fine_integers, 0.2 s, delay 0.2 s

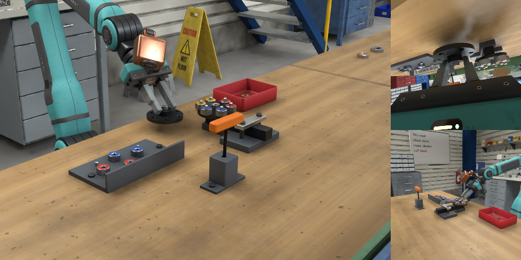R 517 -69 57, 76 -10 -65, 13 99 0, 32. Camera 1378 -882 483, -63 68 -38, 73 69 1
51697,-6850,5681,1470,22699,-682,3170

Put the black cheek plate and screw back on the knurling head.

55648,-2871,13174,442,22704,-226,2159
